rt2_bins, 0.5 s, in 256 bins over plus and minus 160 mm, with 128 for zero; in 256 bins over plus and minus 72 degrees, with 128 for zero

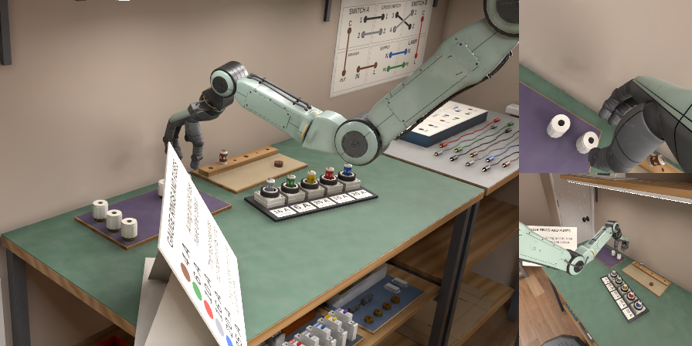R 793 10 101, 0 0 -100, 97 -22 0, 51, tips 20 21 148, 31 91 150, 8 91 150, -13 48 80. Base. Camera -130 1282 723, 45 -81 -38, -86 -51 8

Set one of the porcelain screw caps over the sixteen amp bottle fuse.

0 128 129 122 128 128 128 157 128 132 128 127 125 128 128 124 128 128 128 128 128 128 128
